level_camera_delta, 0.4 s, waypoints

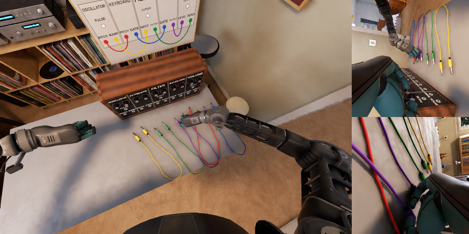R 56 652 253, -28 79 55, -89 0 -45, 7, tips 16 29 107, 20 59 109, 6 43 67, -10 40 59. L -346 438 137, 4 75 66, -100 1 6, 14, tips 17 -27 107, 17 -67 108, 6 -43 75, -10 -40 66. Base. Head -5 68. Camera 1516, 0 93 37, 100 0 0

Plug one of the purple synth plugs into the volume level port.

R500499501500500500505t501498500i498505499m500500506r500500506 L500500500500500500501t500500500i500500501m499500499r500500500 B500500500
